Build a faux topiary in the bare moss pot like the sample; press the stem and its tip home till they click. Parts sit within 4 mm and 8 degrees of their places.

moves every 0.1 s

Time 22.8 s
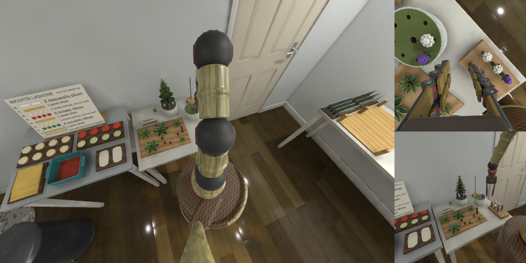C560 R508701412500600500593501462037e511552343

R510524475500494499500
R507519484500497499500
R503512491
R501507495
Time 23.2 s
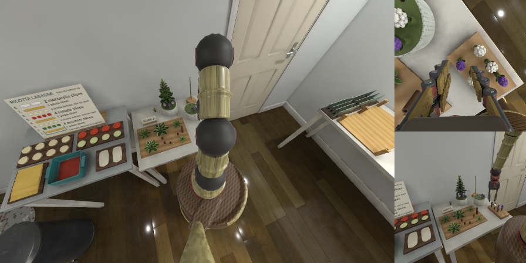C560 R511710404500600500595500468037e512555344

hold
hold
hold
hold
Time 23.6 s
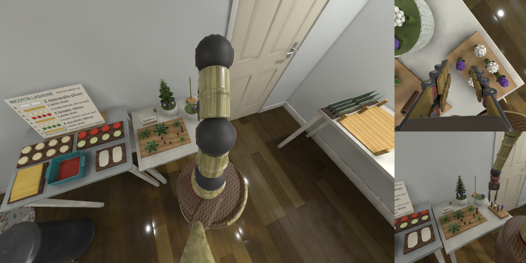C560 R511711404500600500595500468037e512555345

R501503499
R502508500500499501500
R502514500
R501517500501500500491
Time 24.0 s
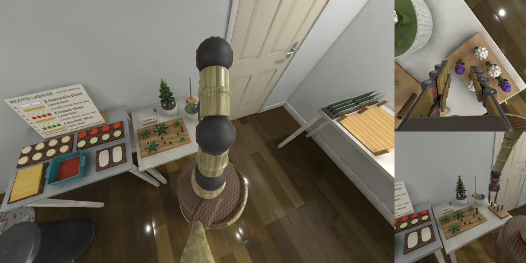C560 R512716405500600500595500469037e513558347

R500513499
R500507498500500500500
hold
hold
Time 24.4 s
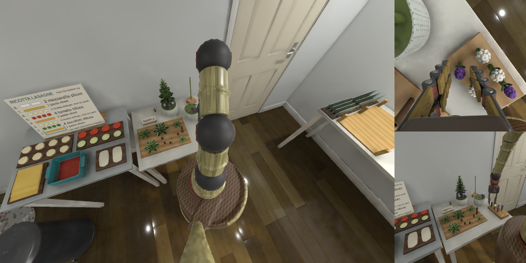C560 R512719404500600500595500469033e513561350

hold
R500499499500500500486
hold
hold
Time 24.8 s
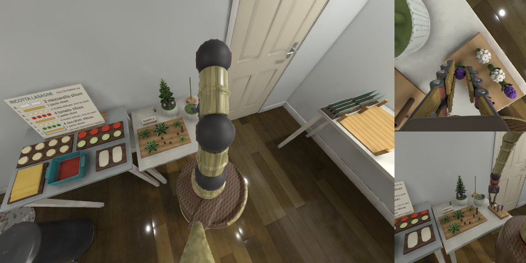C560 R512719405500600500595500469018e513561350

hold
R501498498501500500496
hold
R500498499500500500500
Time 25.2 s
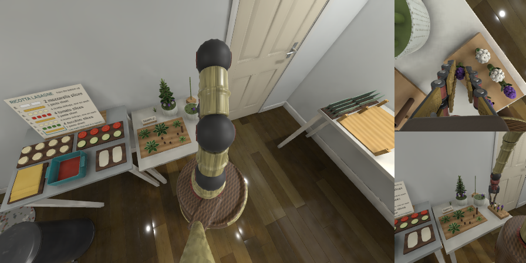C560 R512719404500600500595500469016e513560350

hold
R500498499
hold
hold
R500494499
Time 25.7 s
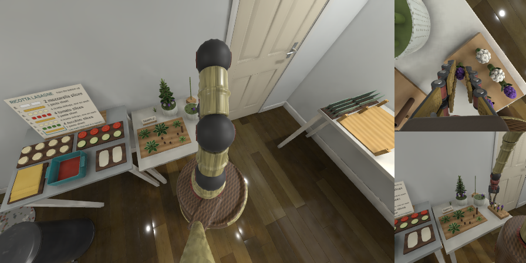C560 R512719404500600500595500469015e512560349

R500489499
R501480499
R501472500
R503465507500499500500
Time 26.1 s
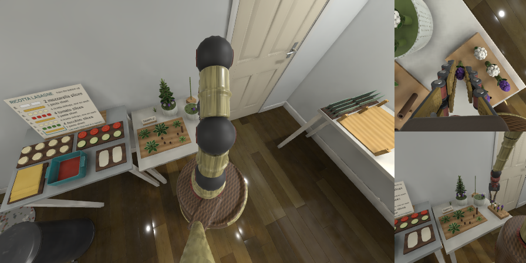C560 R512712405500600500595500469015e513556345

R505463517500498500500
R508466530500497500500
R509470540500496500500
R503473544499495500500
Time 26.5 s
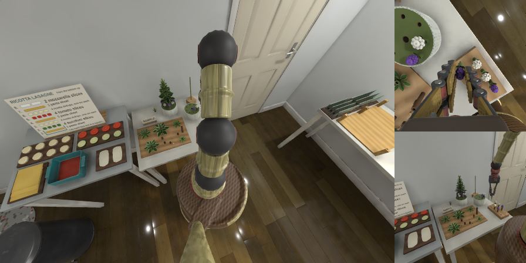C560 R515698417500600500596500473015e514553345

R494474543500495500500
R483475538501495500500
R474477531501496500500
R472485525500497500500
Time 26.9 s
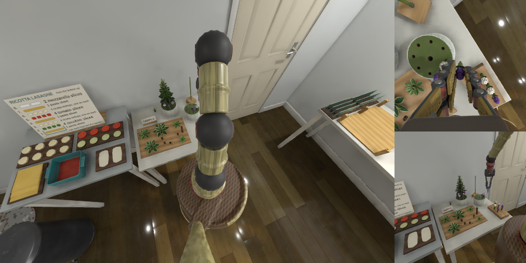C560 R508688434500600500598500480015e511555350

R476495520
R484508514
R490517507
R495521502
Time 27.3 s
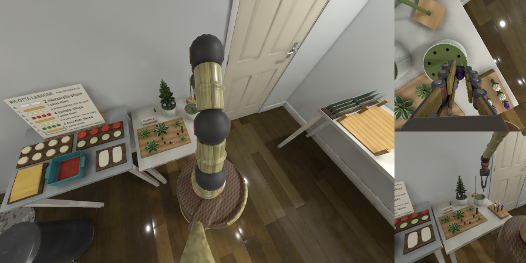C560 R500691441500600499598500481015e508560356

R498519499
R500513498
R501506498
R501501499
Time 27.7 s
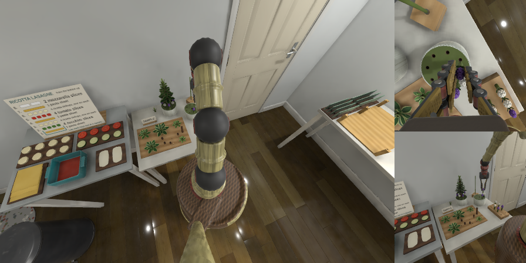C560 R500697441500600499598500481015e507564358

hold
R500498499
hold
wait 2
R500501498
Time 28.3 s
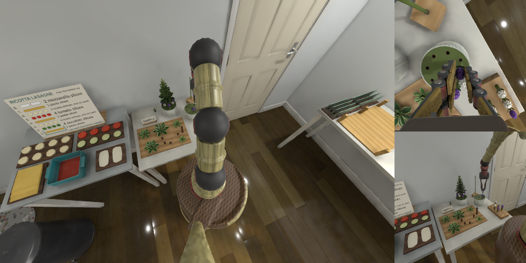C560 R500697441500600500598500481015e507564358

R500504498
R500507499
R500509499
R500512499
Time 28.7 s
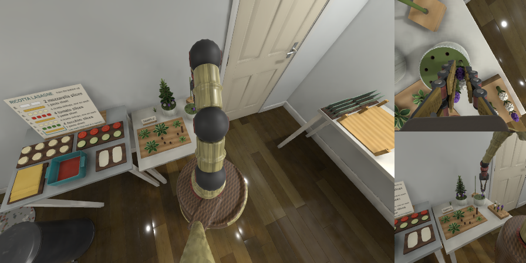C560 R500701441500600499598500481015e507565360

R500512499
R500509498
R500504498501500500500
hold
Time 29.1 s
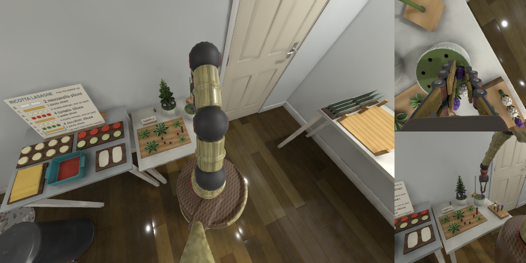C560 R500706441500600500598500481015e507568361

hold
hold
hold
R500498499500500500514
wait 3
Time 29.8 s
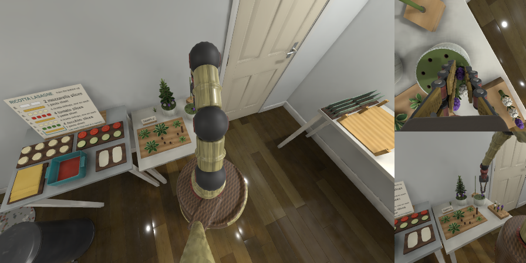C560 R499706441500600500598500481015e507568361

hold
hold
hold
R501498499
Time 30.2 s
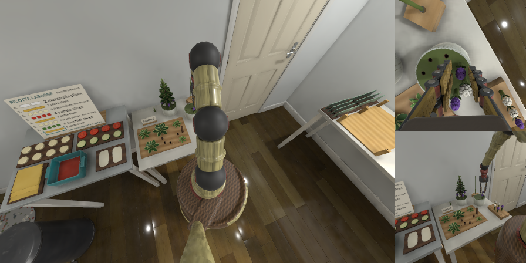C560 R499706441500600500598500481030e507568361

hold
hold
hold
R500494498
R500488498
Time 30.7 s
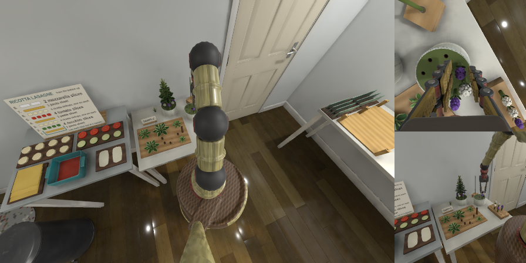C560 R500705441500600500598500481030e507567361

R501480498
R502475495500500500508
R504476486
R507482476500502500500
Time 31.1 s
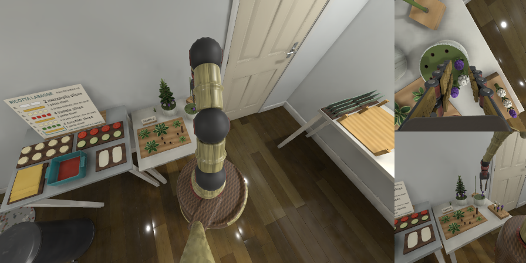C560 R500696439500600500598500481030e507562356

R512490464500503500500
R515497455500504500500
R517503450500505500500
R517508449499506500500
